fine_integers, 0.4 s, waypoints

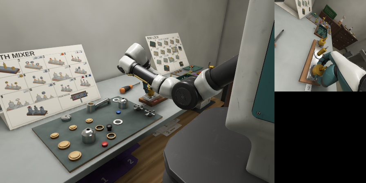R 540 -343 69, 1 0 -100, -25 -97 0, 33, tips 14 22 124, 24 70 125, 6 70 125, -10 42 56, -22 41 51. Base. Camera 6 358 434, 61 -69 -39, -74 -67 2
53986,-34281,6874,-31137,4033,-86,3330,1390,2202,12416,2407,7038,12517,636,7025,12504,-962,4168,5650,-2172,4132,5134,0,0,0

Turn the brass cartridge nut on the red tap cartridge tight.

53984,-34363,6816,-31094,-4069,22,3983,1532,1939,12417,2410,7334,12516,634,7329,12510,-963,4061,5747,-2147,4111,5225,3,-11,0
